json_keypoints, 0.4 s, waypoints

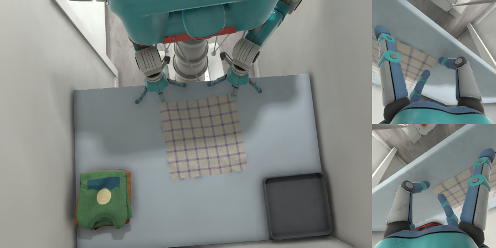R 216 -151 834, 32 6 -95, 93 17 32, 27, tips 0 -20 123, 93 0 111, 0 20 123, -92 0 112. L 238 120 836, 31 -9 -95, -91 28 -32, 28, tips 0 21 123, 92 0 112, 0 -21 123, -96 0 109. Base. Camera 482 -100 1932, -13 2 -99, 16 99 0
{"right": {"points": [177.7, -158.3, 947.7, 193.9, -155.1, 826.5, 238.0, -146.8, 841.9], "thumb": [0.0, -20.3, 122.8], "index": [93.1, 0.0, 111.3], "middle": [0.0, 20.4, 123.3], "ring": [-92.0, 0.0, 112.2]}, "left": {"points": [201.1, 130.3, 949.3, 216.0, 126.3, 827.9, 259.5, 112.8, 843.2], "thumb": [0.0, 20.7, 123.0], "index": [92.2, 0.0, 112.0], "middle": [0.0, -20.6, 122.9], "ring": [-95.5, 0.0, 108.5]}, "base": [0.0, 0.0, 0.000]}

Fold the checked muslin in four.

{"right": {"points": [181.8, -155.0, 972.7, 195.9, -152.8, 851.3, 240.6, -146.9, 865.8], "thumb": [0.0, -20.6, 122.8], "index": [95.6, 0.0, 108.5], "middle": [0.0, 20.7, 122.8], "ring": [-96.0, 0.0, 108.2]}, "left": {"points": [205.2, 128.7, 975.4, 218.1, 125.6, 853.8, 262.7, 114.7, 868.3], "thumb": [0.0, 20.6, 122.9], "index": [96.1, 0.0, 108.1], "middle": [0.0, -21.1, 122.8], "ring": [-95.4, 0.0, 108.7]}}
